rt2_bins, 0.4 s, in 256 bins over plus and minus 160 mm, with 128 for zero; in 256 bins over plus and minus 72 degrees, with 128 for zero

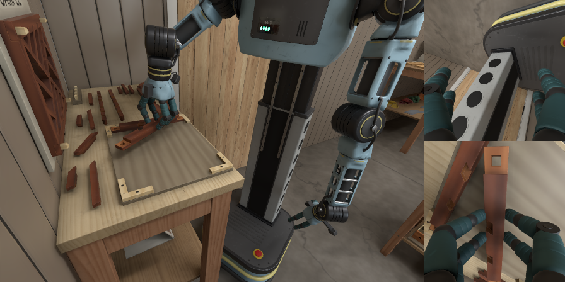R 400 -219 935, 3 -13 -99, -19 97 -13, 21, tips 19 -17 131, 19 20 131, -19 19 131, -19 -18 131. L 26 232 518, -51 -32 -80, 84 -37 -39, 112, tips 19 66 131, 19 -66 131, -19 -66 131, -19 66 131. Base. Camera 760 237 1220, -70 -49 -52, -60 80 6

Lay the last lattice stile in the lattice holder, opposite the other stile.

0 158 217 126 128 128 91 242 128 128 128 128 128 128 128 128 128 128 128 128 128 128 128 128 128 128 0 128 128 128 128 128 128 128 128 128 128 128 128 128 128 128
